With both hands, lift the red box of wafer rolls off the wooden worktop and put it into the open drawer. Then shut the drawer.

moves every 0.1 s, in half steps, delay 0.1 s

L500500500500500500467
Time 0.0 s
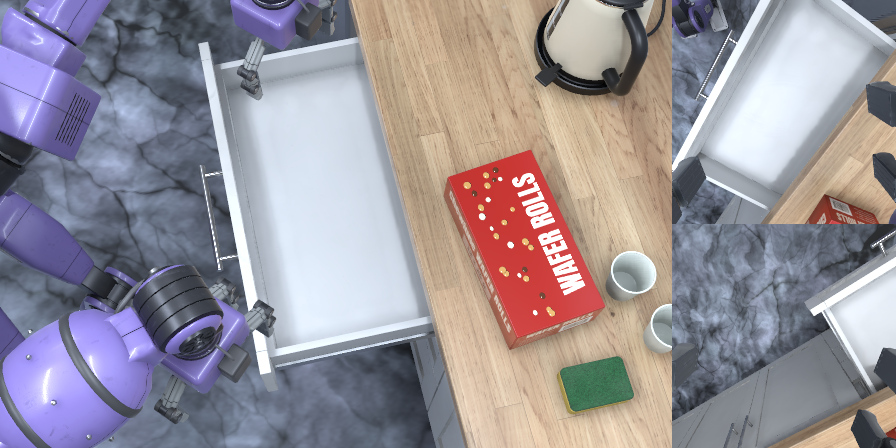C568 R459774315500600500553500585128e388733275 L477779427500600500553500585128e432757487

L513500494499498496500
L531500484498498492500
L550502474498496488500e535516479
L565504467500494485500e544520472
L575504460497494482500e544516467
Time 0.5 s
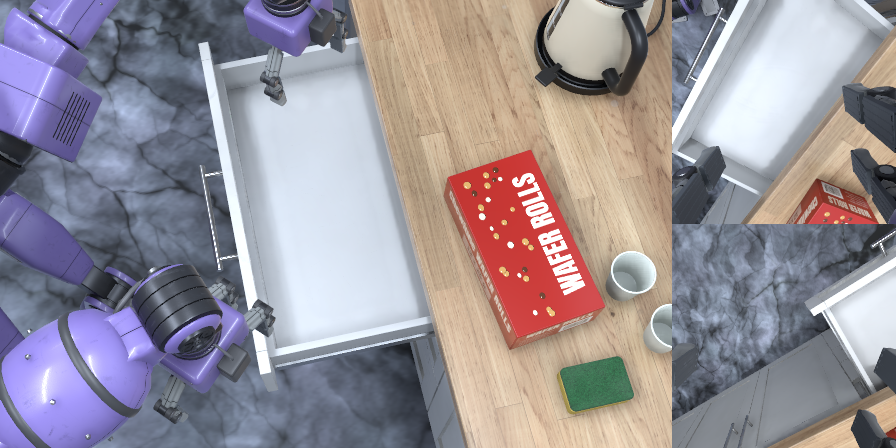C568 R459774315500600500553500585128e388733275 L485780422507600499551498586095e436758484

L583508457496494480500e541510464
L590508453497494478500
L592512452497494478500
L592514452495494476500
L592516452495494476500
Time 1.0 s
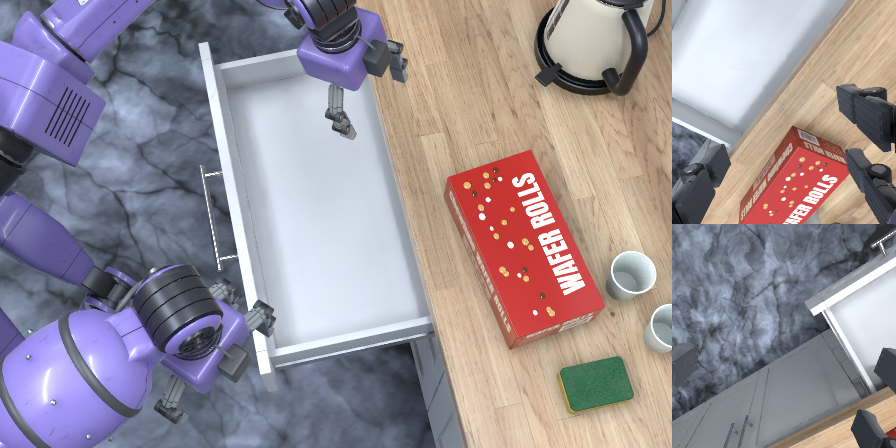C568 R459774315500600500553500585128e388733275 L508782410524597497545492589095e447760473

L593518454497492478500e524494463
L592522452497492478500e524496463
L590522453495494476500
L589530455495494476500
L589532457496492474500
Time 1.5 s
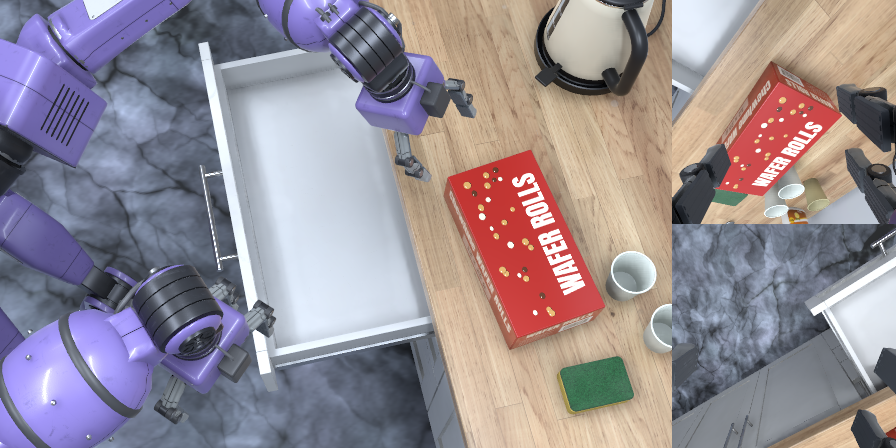C568 R459774315500600500553500585128e388733275 L533788397542590495538487592095e455760462

L585536457496492474500
L577540459495494476500
L569542466495494478500
L560540471495494478500e511502476
L551540476495494478500e509500481
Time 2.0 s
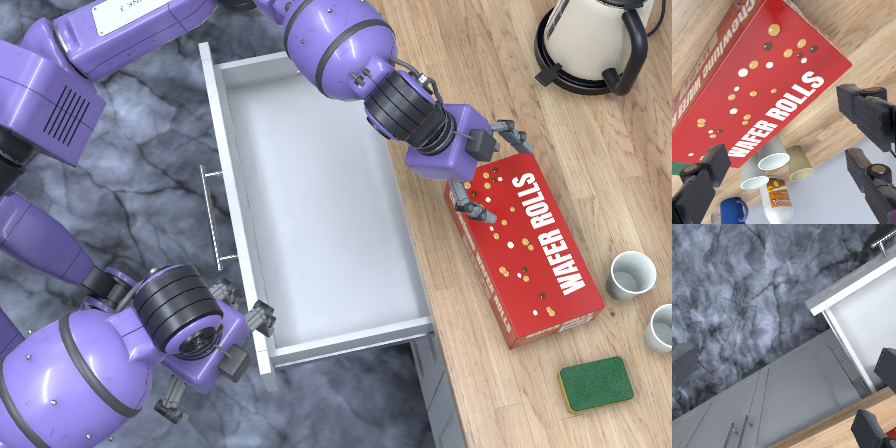C568 R459774315500600500553500585128e388733275 L554798386560580496528484595095e461762452

L540538479496494480500e507500483
L531540484497496484500e508504485
L526536488497498490500e506502486
L518530492499498496500e506504486
L511518496
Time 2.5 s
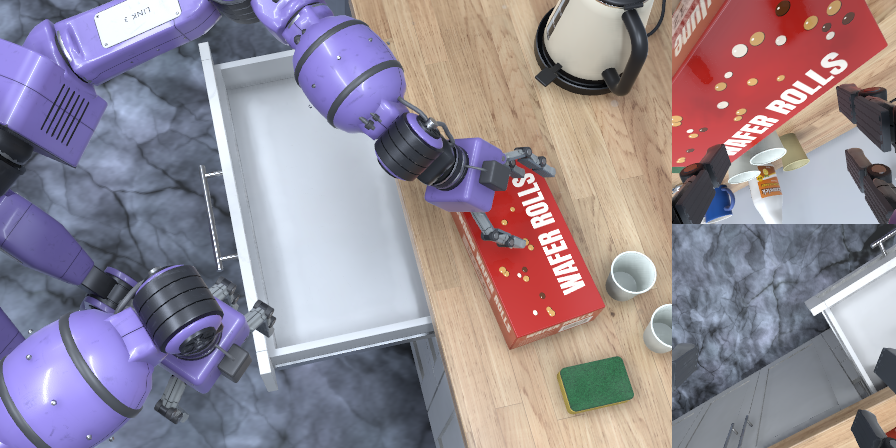C568 R459774315500600500553500585128e388733275 L563808381570571496522483596095e463762447

L503510497
hold
hold
L500502500
L500514500
L501528497
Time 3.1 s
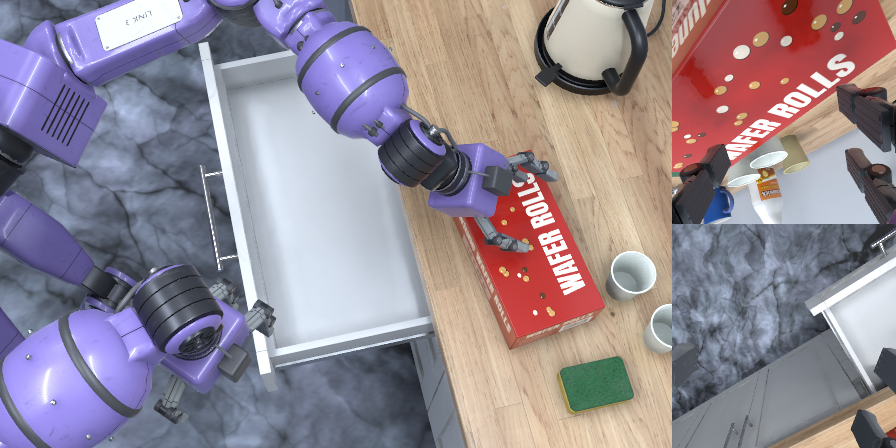C568 R459774315500600500553500585128e388733275 L564809381571571497522483596095e464763445

L501534497
L500532500e501500497
L500524500e499496498
L498516501
L495514506501504502500
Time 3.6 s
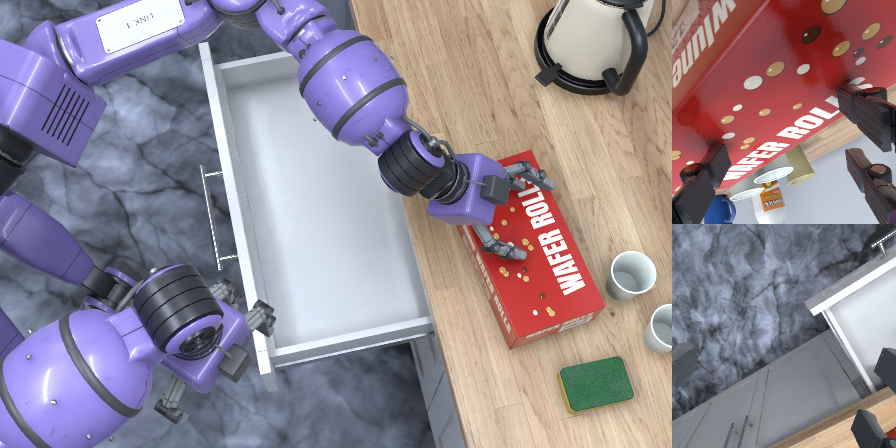C568 R459774315500600500553500585128e388733275 L564816380571571496522483596095e464763445

L492512513501508502500
L483510520501512502500
L477510526501516504500
L471510534502520506500
L468510539502524506500
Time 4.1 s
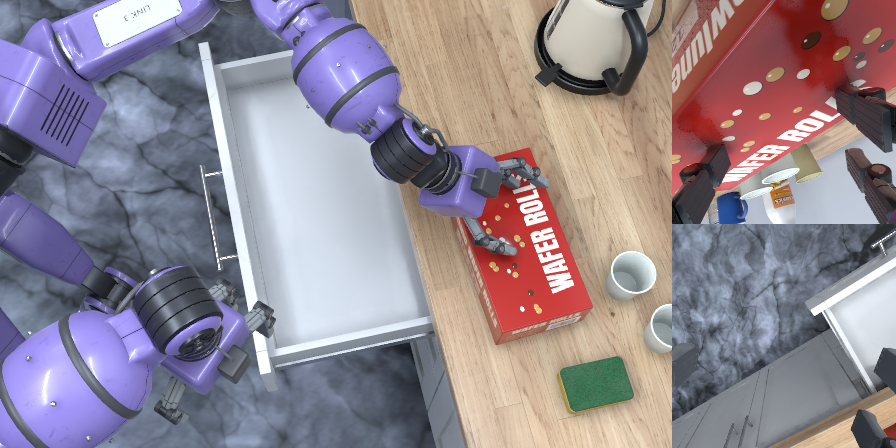C568 R459774315500600500553500585128e388733275 L561817383570571490530483594095e462763451

L463510543502528506500
L459510544502530508500
L459510544504530507500
L463510541504528505500
L466510538504526505500
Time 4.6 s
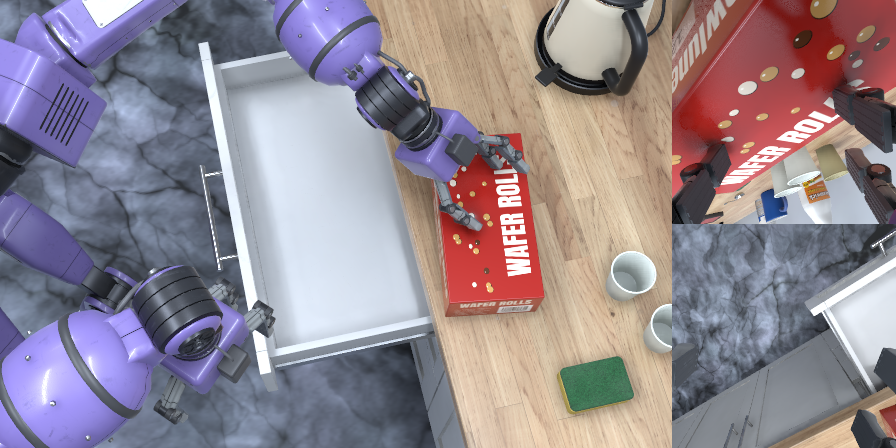C568 R459774315500600500553500585128e388733275 L551817392563573474553484583094e453764467

L467510535504524505500
L468510533504522505500
R503500503500500500477 L472510530504520505500
R515500514503498497500 L476510524504518505500
R529502526506496492500 L480510523504516505500
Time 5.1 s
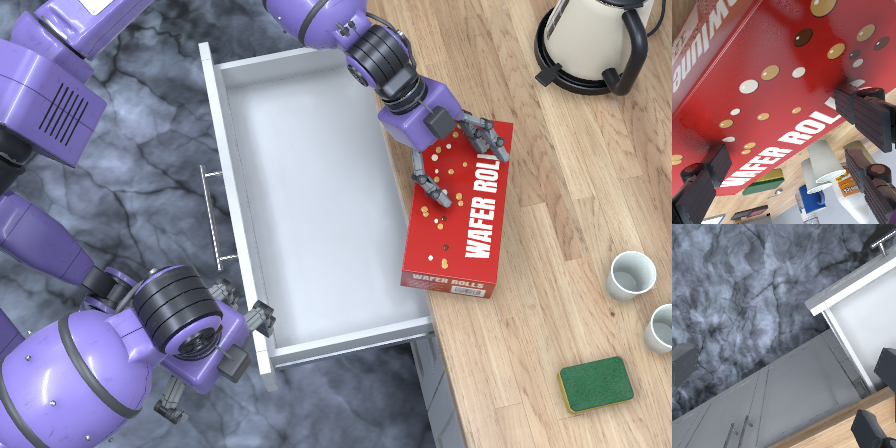C568 R459774315500600500553500585128e388733275 L543817400555575462570484570094e445765478

R544504539507492489500 L483510520503512503500
R555504548508492487500 L485508519503510503500
R564508557512490484500 L490494514
R572512563513490481500e536514529 L497478511503502503533
R575516567513490481500e537514532 L500458508500498506500
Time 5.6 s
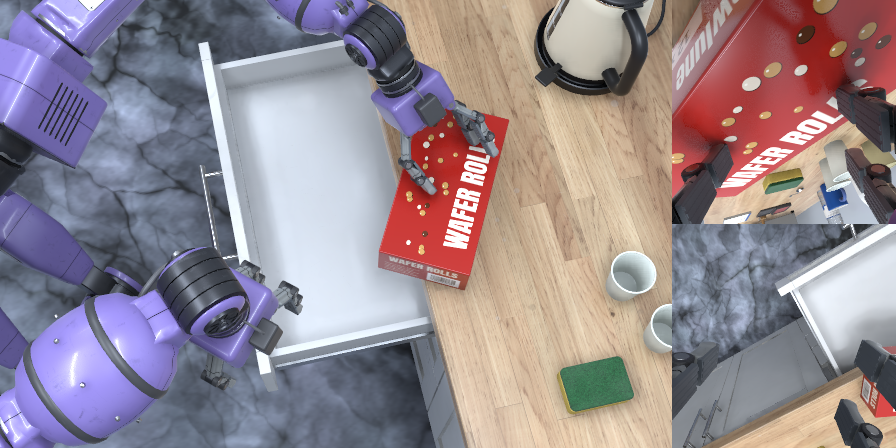C568 R472775326510599508547488587105e396736280 L539817403550576458577484562094e442766481

R576518568513488481500e540520534 L500442508499494509500
R576522568515488481500e541528531 L503438516497488518500
R578528568515490481500e539532530 L503444522497482524500
R578532568514490479500 L505454530496478528500
R575536567514488479500 L505468536495476531500
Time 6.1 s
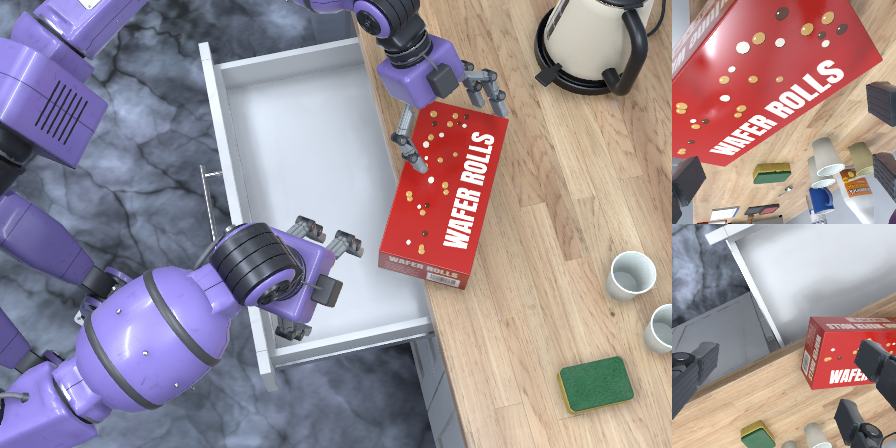C568 R493780345524594522534470589105e407742290 L540803407543581461572495569128e444765479

R572538563514488479500 L506484538494478529500
R569542560514488479500 L506498538496478528500
R561546554515490481500 L504512534496478528500
R553546548513490481500 L503522530498480526500
R546546540513490481500 L503530524498484521500
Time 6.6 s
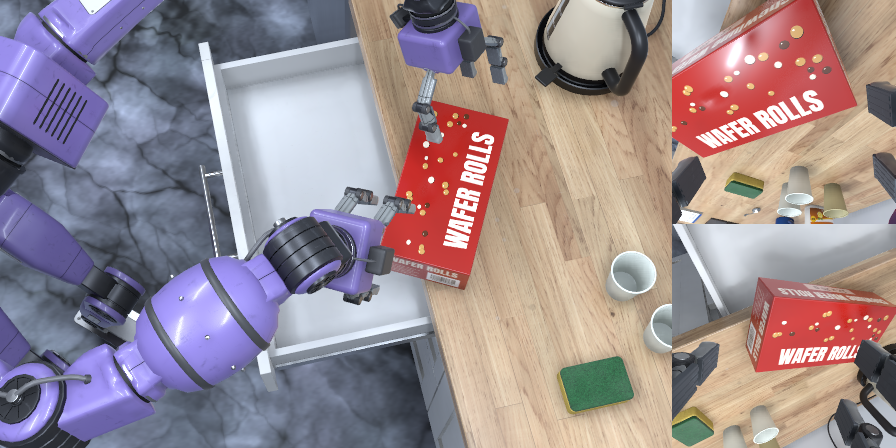C568 R512791361537585537518454587105e417754297 L541799417527589464554517582128e449762472

R538546534512490484500 L502532518498484520500
R529542526510492486500 L502532512497486518500
R523538520509494489500 L500530508498488513500
R517534514 L500528506499492509500
R512528511501500497500 L499526504500496506500
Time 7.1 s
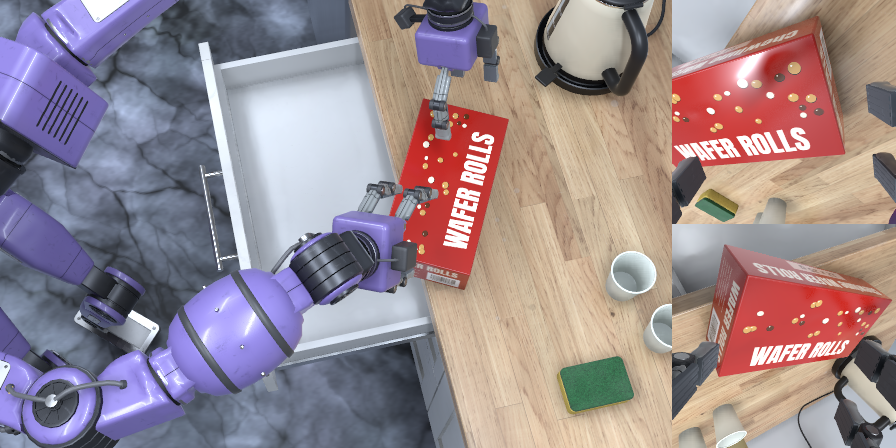C568 R521803370544576548504444583105e421767299 L542808422515592465538527588128e452762468

R506516506 L501516502
hold
L499500498500500500500
hold
R500502500 L500504500
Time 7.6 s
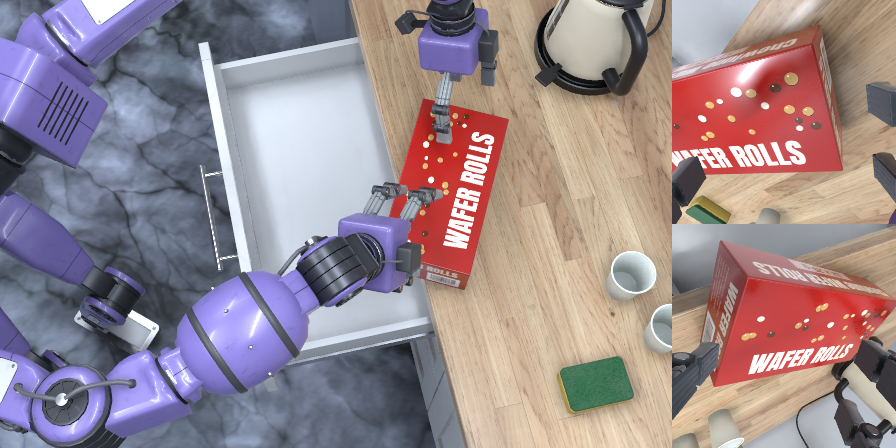C568 R523807371545575549504444583105e422769300 L542811422513593465535528589128e453763467

R500516500e499502496 L500518500
R502532499e499510496 L499532498500498500500
R504542499500498500500e501520497 L500542494
R506546500500496500500 L499546490500498500500
R508536504500496500500 L497538482500496500500
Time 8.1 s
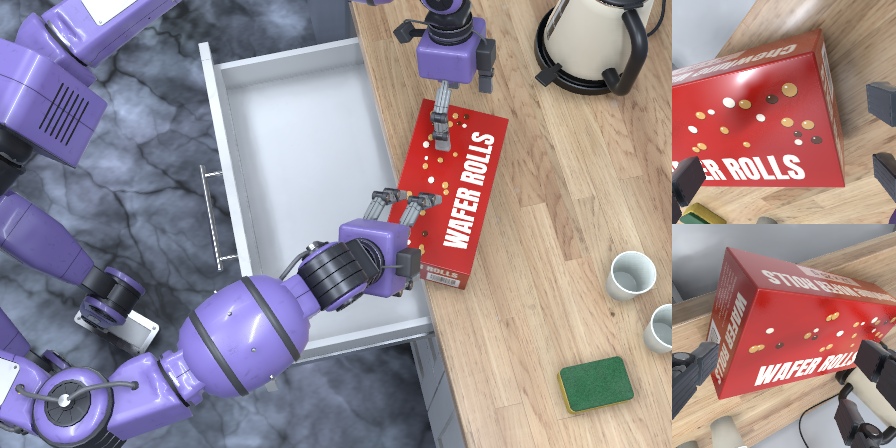C568 R523813371545575549503444583105e422772300 L541817422513593465535528589128e453764468

R509528510500496500500 L493528477500496500500
R509514516 L492514475
R507506521 L493506477
R506500519 L494502481
R504500513 L496500487
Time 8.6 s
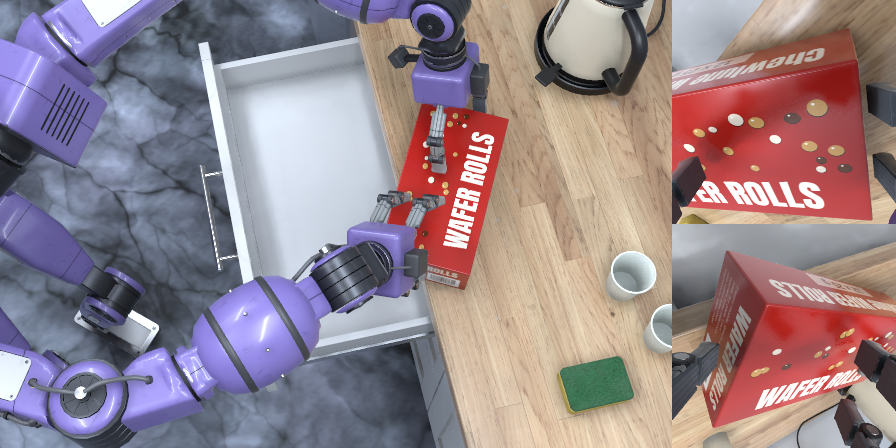C568 R526819374543575550501444583105e424776304 L540824416514593466533528590128e453764468

R502494508 L497494490
R500486506 L498486492
R495476506 L496478495
R492468507 L492470496
R485466507 L487464498
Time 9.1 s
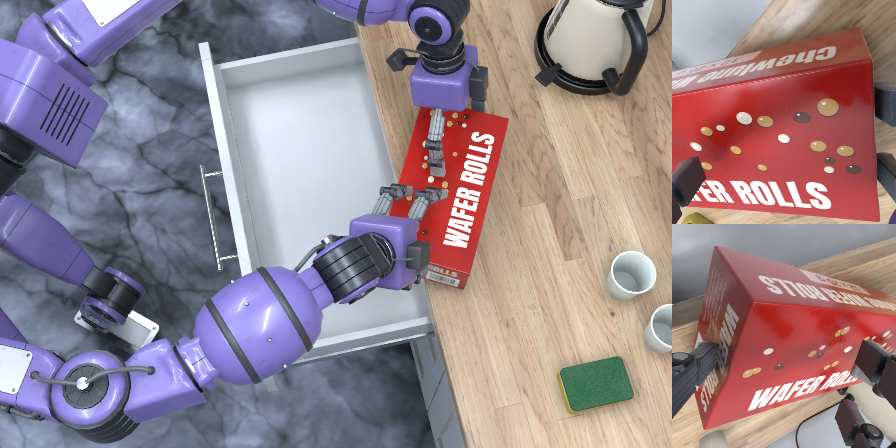C568 R526817376543575549502444583106e425775306 L539822415514593466532528590128e452764468

R482466508 L480464498
R477472507 L476472497
R475480508 L475480500
R483488507 L483488499
hold
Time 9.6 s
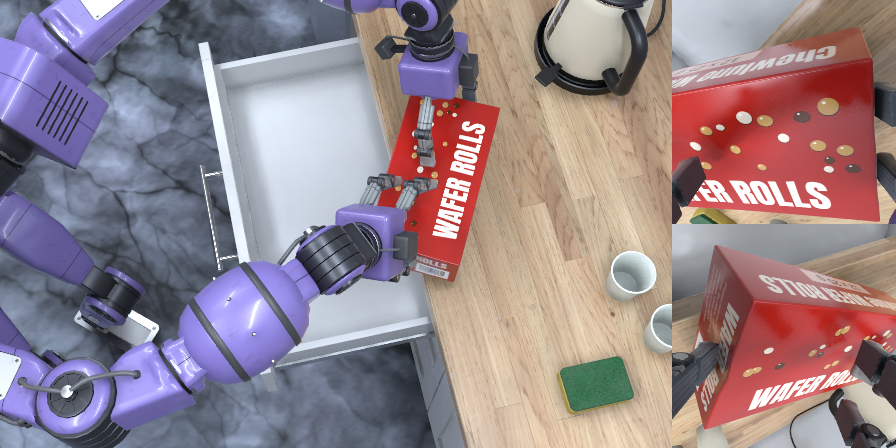C568 R521810377544575549502444583106e423770302 L534815415514593466532528590128e449764472

R499498504
hold
hold
R491496505501496497500 L484496497500496500500
R481498506500492500500 L470498499500492500500
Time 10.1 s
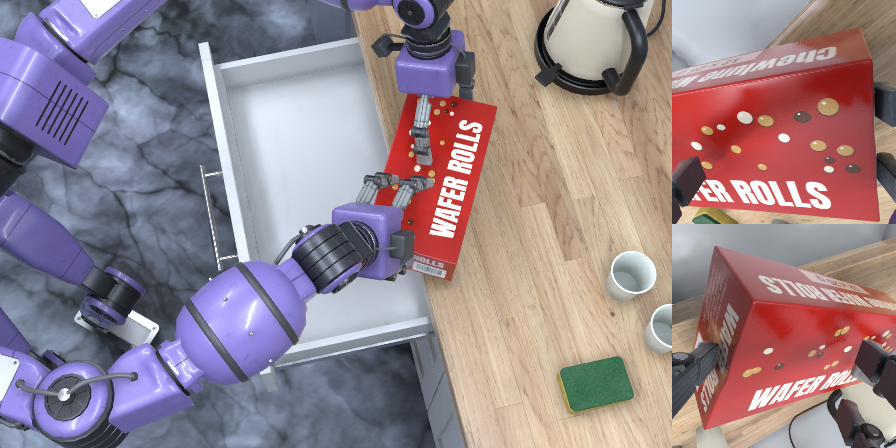C568 R520809377544575549502444583106e422769301 L534814416514593466532528590128e449764473

R473498508500488500500 L459496502499490498500
R469496510500486500500 L449496505497488499500
R463498508500484500500 L439496505498486501500
R455498510498480501500 L430498505498482501500e452510547
R449500512497478499500 L420496506500480500500e444510549
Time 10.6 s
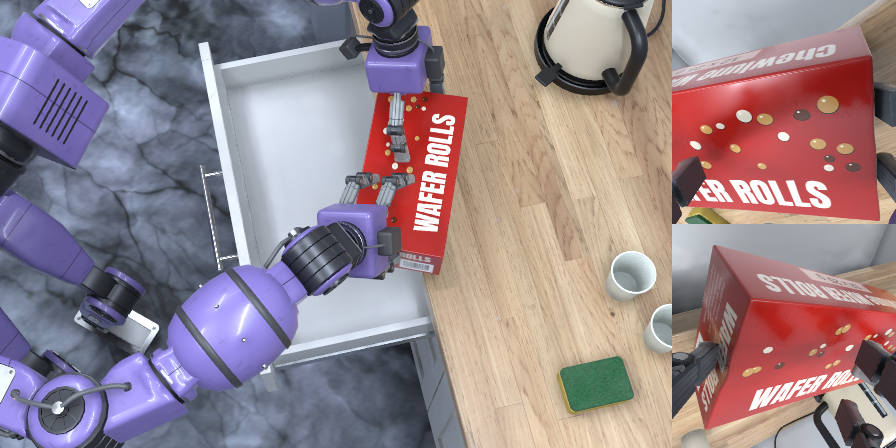C568 R514809377538576552493446584106e421770297 L522814417518593468522528593128e441767483

R445498513497476499500 L410496507501478502500e442514548
R442500514498474501500 L406496506498476501500e440518544
R442498514498474501500 L406500506498474501500e436518543
R440504517498474501500 L406504506499476503500e439518538
R443512518498474501500 L409510505499478503500e443514531
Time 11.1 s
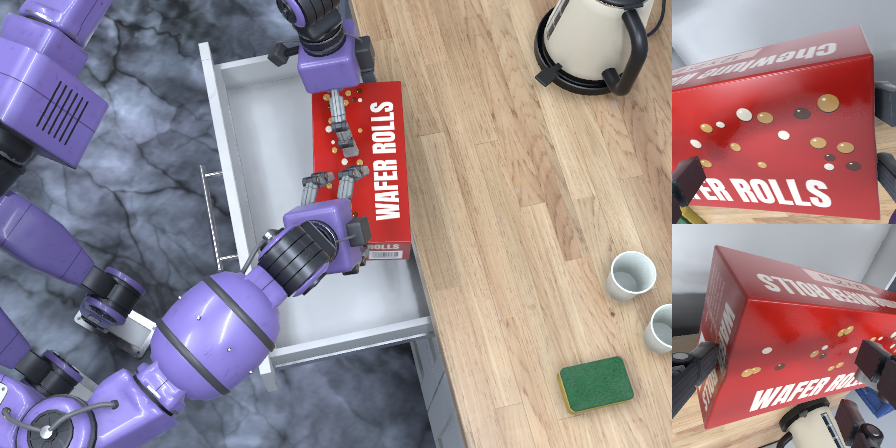C568 R499810380527578556476449582106e418770291 L499814420526593473500528596128e424771496

R454542514498480501500 L430540505500482500500e449510524
R468570512498486501500 L454568502500488500500
R484584509500492500500e502542493 L477582499499494503500
R492586507e503544495 L491584497
R495578504e501542496 L497578499
